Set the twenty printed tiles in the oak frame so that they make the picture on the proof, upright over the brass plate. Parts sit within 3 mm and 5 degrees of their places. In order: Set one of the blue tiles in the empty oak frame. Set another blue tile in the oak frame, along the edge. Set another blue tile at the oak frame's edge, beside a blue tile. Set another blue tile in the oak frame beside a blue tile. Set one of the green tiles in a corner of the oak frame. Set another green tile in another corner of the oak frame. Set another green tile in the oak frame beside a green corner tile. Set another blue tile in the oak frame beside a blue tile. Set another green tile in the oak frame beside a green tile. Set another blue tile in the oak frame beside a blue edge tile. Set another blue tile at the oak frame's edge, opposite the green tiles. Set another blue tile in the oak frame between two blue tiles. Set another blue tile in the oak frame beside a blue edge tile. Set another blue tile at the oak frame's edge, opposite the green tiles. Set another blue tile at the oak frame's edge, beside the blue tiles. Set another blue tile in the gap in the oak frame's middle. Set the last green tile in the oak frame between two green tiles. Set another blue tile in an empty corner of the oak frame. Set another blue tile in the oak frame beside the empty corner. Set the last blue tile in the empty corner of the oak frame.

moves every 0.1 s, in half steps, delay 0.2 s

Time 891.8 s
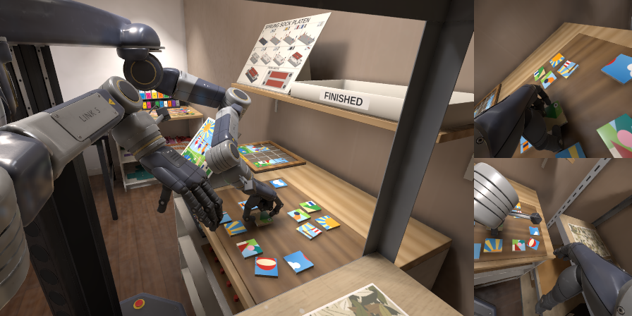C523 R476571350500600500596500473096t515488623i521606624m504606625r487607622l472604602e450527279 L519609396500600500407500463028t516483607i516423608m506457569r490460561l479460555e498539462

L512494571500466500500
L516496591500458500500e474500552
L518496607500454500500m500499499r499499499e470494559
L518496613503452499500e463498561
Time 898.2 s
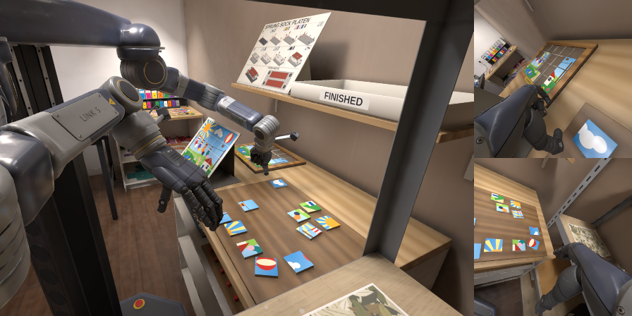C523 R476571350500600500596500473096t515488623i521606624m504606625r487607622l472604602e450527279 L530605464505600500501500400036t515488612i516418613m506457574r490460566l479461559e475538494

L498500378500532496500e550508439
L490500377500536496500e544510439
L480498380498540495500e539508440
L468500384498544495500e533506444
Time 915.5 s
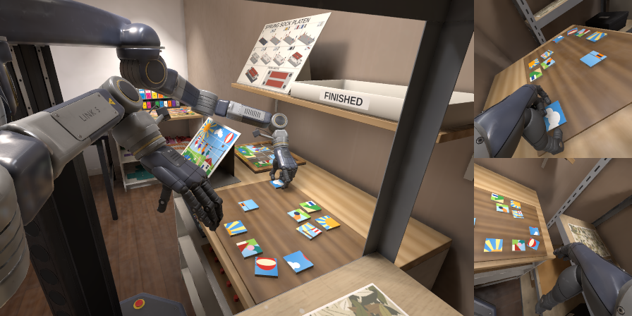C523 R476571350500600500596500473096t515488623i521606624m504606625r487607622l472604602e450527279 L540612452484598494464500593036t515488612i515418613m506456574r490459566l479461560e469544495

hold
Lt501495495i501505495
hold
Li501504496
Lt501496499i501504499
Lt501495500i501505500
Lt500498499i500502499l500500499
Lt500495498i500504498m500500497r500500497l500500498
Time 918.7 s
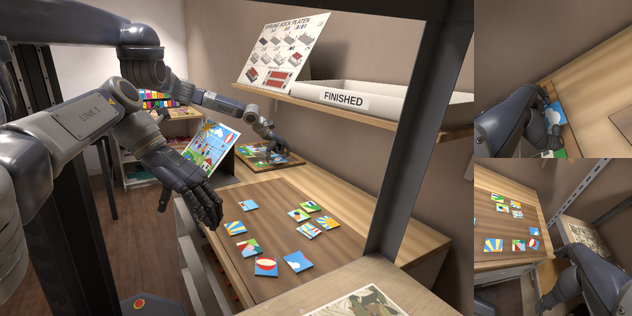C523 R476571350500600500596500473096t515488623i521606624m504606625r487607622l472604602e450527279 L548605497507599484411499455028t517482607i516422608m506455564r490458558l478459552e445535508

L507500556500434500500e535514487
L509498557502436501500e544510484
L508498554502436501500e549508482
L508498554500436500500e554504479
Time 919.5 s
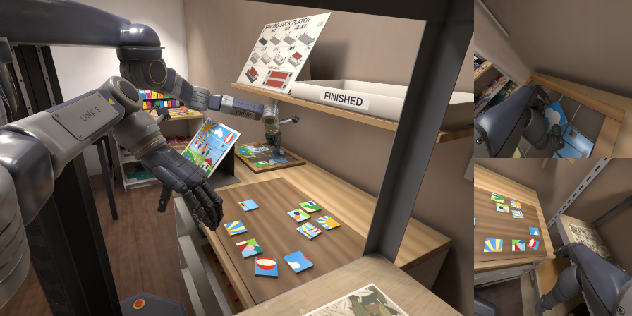C523 R476571350500600500596500473096t515488623i521606624m504606625r487607622l472604602e450527279 L553606523517598497489499401028t517482607i516422608m506455564r490458558l478459552e461541501

L506498541501450498500e572486456
L503498531503462499500
L501498522502476501500
L498500510502486501500
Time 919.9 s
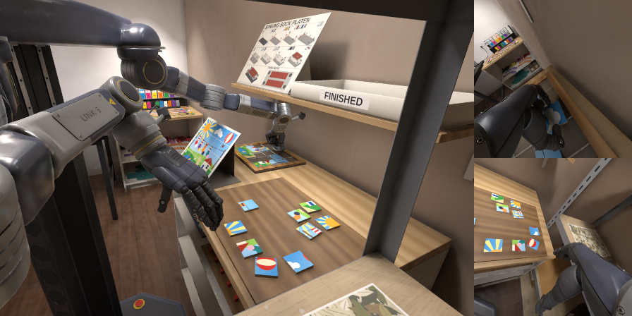C523 R476571350500600500596500473096t515488623i521606624m504606625r487607622l472604602e450527279 L556606533517598505529499404028t517482607i516422608m506455564r490458558l478459552e477538492

L497504503
L496504499
L496502499
hold
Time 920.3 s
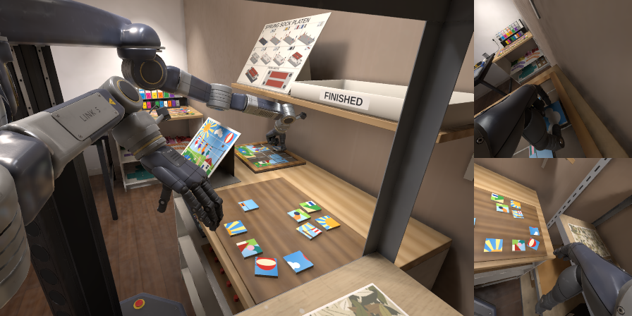C523 R476571350500600500596500473096t515488623i521606624m504606625r487607622l472604602e450527279 L556607536516598507538500408028t517482607i516422608m506455564r490458558l478459552e484537486

hold
hold
L496502499
L496508499
L498512499
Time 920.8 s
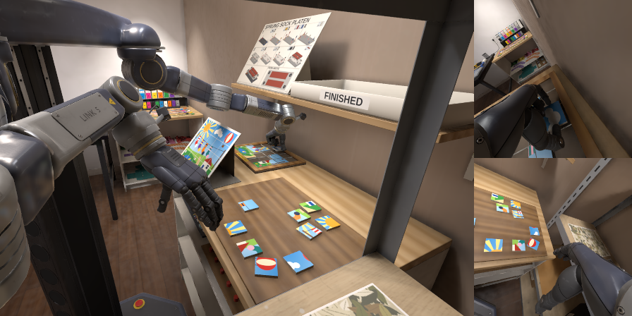C523 R476571350500600500596500473096t515488623i521606624m504606625r487607622l472604602e450527279 L556608536516598507538500407028t517482607i516422608m506455564r490458558l478459552e484537486

L498510499
L499506497t499496499i501506498
L498502499
L498500499
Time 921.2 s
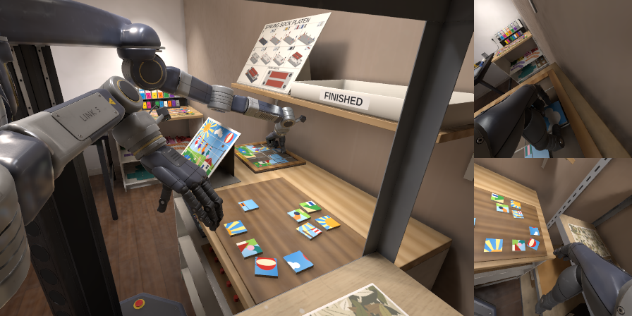C523 R476571350500600500596500473096t515488623i521606624m504606625r487607622l472604602e450527279 L556611536516598507538500407028t517482607i516422608m506455564r490458558l478459552e485538484

L498500499
hold
hold
hold
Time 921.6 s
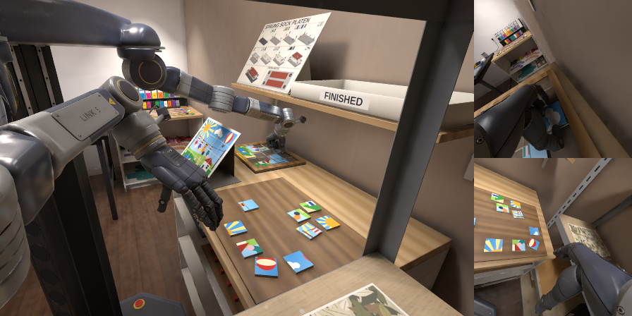C523 R476571350500600500596500473096t515488623i521606624m504606625r487607622l472604602e450527279 L556612536516598507538500407029t516482607i517423608m506455564r490458558l478459552e486539483

L496496499t500498499i500503499
L496494499t500499500i500501500
L496490499t500502500i500498500
L496488499t499503502i499497503
L496486499t499505504i499495505
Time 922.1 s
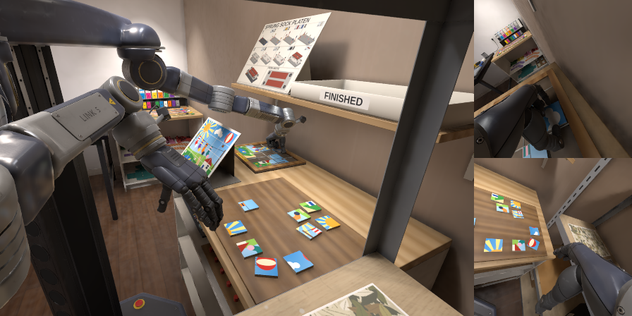C523 R476571350500600500596500473096t515488623i521606624m504606625r487607622l472604602e450527279 L556611536516598507538500407029t516482607i516423608m506455564r490458558l478459552e486539483

L498484495i499497504m500501505r500500503l500500503
L499482480500506500500t500503503m500500506r500500504l500501503
L499484463499512502500m500500506r500501503
L495492438499520502500m500500505r500500502l500500502
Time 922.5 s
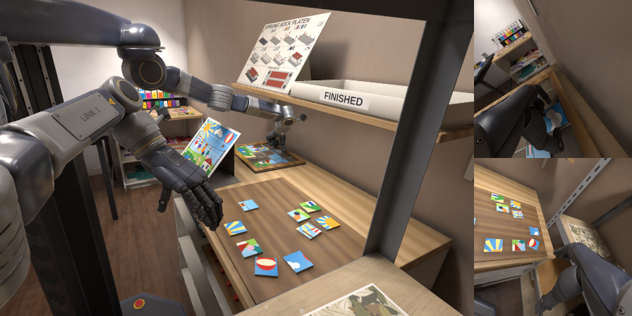C523 R476571350500600500596500473096t515488623i521606624m504606625r487607622l472604602e450527279 L556608535516598507537500407036t515487611i515418612m506456567r490458559l478459554e485538485

L494496417499526502500m500501504r500500502l500500502e464512527
L492498399499532504500r500500502e466512522
L491500384498538506500r500500502l500500502e472514513
L486500380498540506500r500500502e476514508
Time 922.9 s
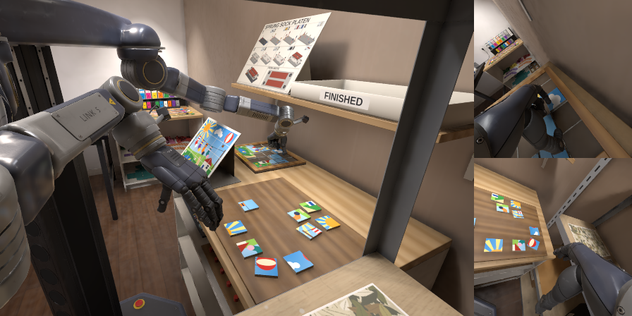C523 R476571350500600500596500473096t515488623i521606624m504606625r487607622l472604602e450527279 L556607520515599504521501402036t515488612i515418613m506456573r490458562l478460557e477540491

L482498381499540504500l501500501e480512508
L477496383499540504500r500501501e485510505
L471496383500542506500r500501501l501501501e490508503
L465492385500542506500e496504501
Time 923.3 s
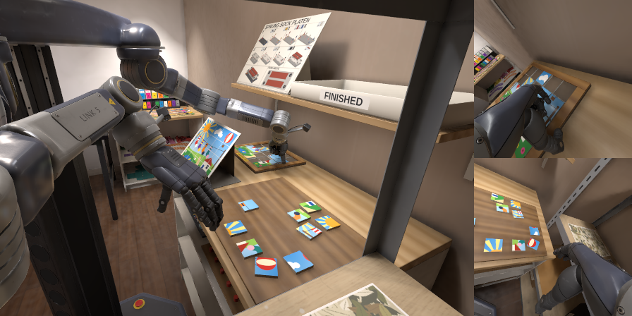C523 R476571350500600500596500473096t515488623i521606624m504606625r487607622l472604602e450527279 L553607494512599499491501400036t515488612i515418613m506457574r490458565l478460558e471543494

L463492386501540504500r500501501e501502498
L458492389500540504500e503502497
L453492389500542504500e507504494
L448494392500540504500e510504491
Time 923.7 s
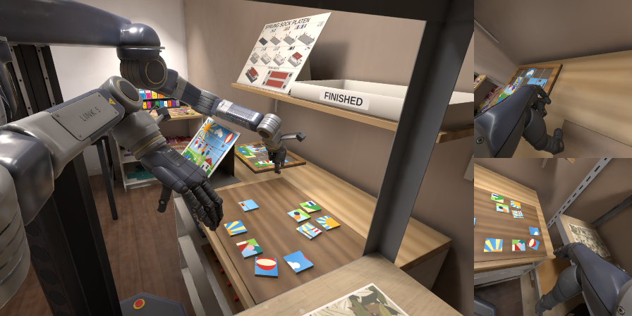C523 R476571350500600500596500473096t515488623i521606624m504606625r487607622l472604602e450527279 L545606468508600497460501408036t515488612i515418613m506457574r490460566l479461559e470544495

L443496394502540505500e516504487
L437498398503540503500e519504483
L435500399503540503500e522506480
L431500402503540503500e524508475
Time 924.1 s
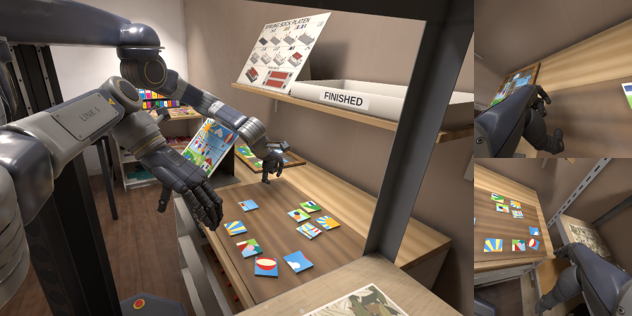C523 R476571350500600500596500473096t515488623i521606624m504606625r487607622l472604602e450527279 L533605445504600497434500425036t515488612i515418613m506457574r490460566l479461559e472545493

L427502407503538503500e528510470
L433504422501532503500e526510469
L446504438501526503500
L460504458501518503500
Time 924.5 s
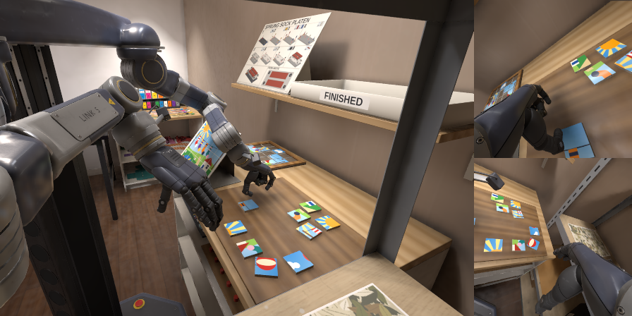C523 R476571350500600500596500473096t515488623i521606624m504606625r487607622l472604602e450527279 L518605424501600499415501448036t515488612i515418613m506457574r490460566l479461559e477546487

L474504473500512500500
L488504487500506500500
L497504497
hold
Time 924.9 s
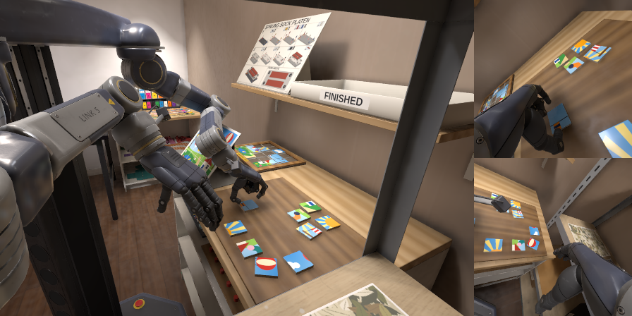C523 R476571350500600500596500473096t515488623i521606624m504606625r487607622l472604602e450527279 L510606415500600500409500459036t515488612i515418613m506457574r490460566l479461559e480549482

L497502501
hold
hold
hold
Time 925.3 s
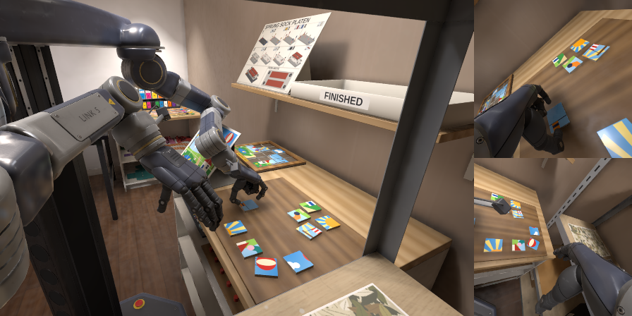C523 R476571350500600500596500473096t515488623i521606624m504606625r487607622l472604602e450527279 L510607415500600500409500459036t515488612i515418613m506457574r490460566l479461559e480549482

hold
hold
L499500502
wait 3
L500508500
L500516500
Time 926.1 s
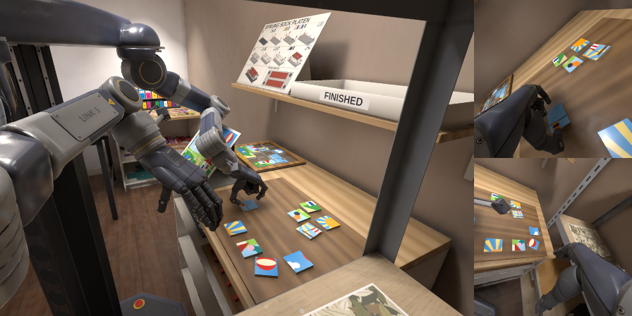C523 R476571350500600500596500473096t515488623i521606624m504606625r487607622l472604602e450527279 L510607415500600500409500459036t515488612i515418613m506457574r490460566l479461559e480549482

L498518499
L498518499
L498512499
L498506499
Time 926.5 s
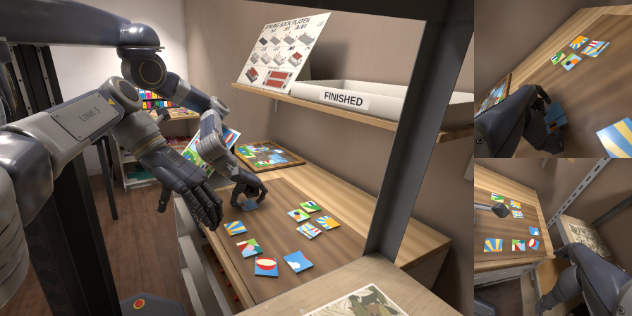C523 R476571350500600500596500473096t515488623i521606624m504606625r487607622l472604602e450527279 L511611415500600500409500459036t515488612i515418613m506457574r490460566l479461559e480550482

hold
L497502501
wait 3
Lt501495495i501505495
hold
Li501505496
